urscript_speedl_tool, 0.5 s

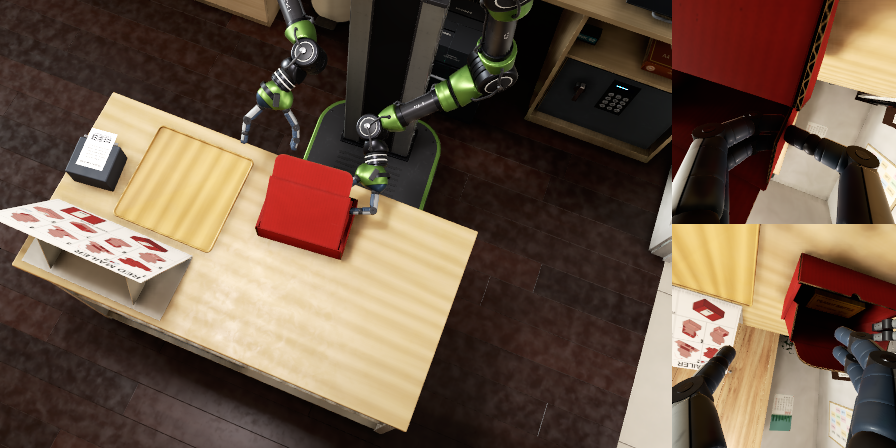R -149 1566 761, -15 68 -72, 98 21 -1, 109, tips 0 -64 145, 12 63 146, -12 63 147. L 52 1670 604, -56 18 -81, 82 18 -54, 0, tips 0 8 128, 12 -6 129, -12 -9 130. Base. Camera 2548, 1 95 32, 100 -1 0

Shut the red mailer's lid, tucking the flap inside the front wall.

speedl(in_tool([-0.129, 0.071, -0.012, -0.43, 0.75, -0.52]), a=5) # right
rq_move(33) # right
set_thumb([0.000, 0.000, 0.000]) # right
set_index([0.000, 0.000, 0.000]) # right
set_middle([0.000, 0.000, 0.000]) # right
speedl(in_tool([0.000, 0.001, 0.000, 0.00, 0.00, 0.00]), a=5) # left
rq_move(255) # left
set_thumb([0.000, 0.000, 0.000]) # left
set_index([0.000, 0.000, 0.000]) # left
set_middle([0.000, 0.000, 0.000]) # left
set_base([0.000, 0.000, 0.000])
